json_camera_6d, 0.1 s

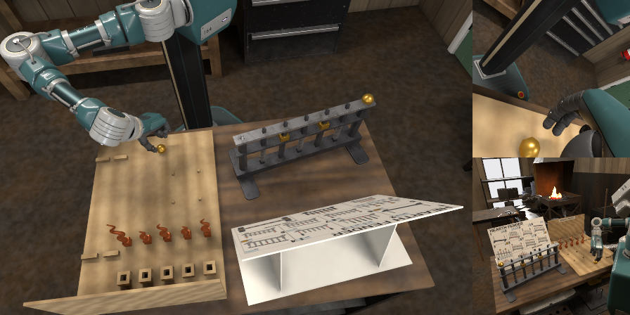R -231 -48 932, 20 56 80, 30 -82 50, 40, tips 15 19 124, 24 74 125, 6 74 126, -10 40 66, -21 39 59. Base. Camera 823, -4 -53 -85
{"arm": {"position": [-0.231, -0.048, 0.932], "rotation": [-0.932, -0.139, 0.335, 0.299, -0.815, 0.496], "gripper": 0.040, "thumb": [0.015, 0.019, 0.124], "index": [0.024, 0.074, 0.125], "middle": [0.006, 0.074, 0.126], "ring": [-0.010, 0.040, 0.066], "little": [-0.021, 0.039, 0.059]}, "base": [0.000, 0.000, 0.000]}

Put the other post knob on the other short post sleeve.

{"arm": {"position": [-0.234, -0.045, 0.936], "rotation": [-0.938, -0.131, 0.322, 0.287, -0.815, 0.503], "gripper": 0.040, "thumb": [0.015, 0.019, 0.124], "index": [0.024, 0.075, 0.125], "middle": [0.006, 0.074, 0.125], "ring": [-0.010, 0.040, 0.066], "little": [-0.021, 0.039, 0.059]}, "base": [0.000, 0.000, 0.000]}
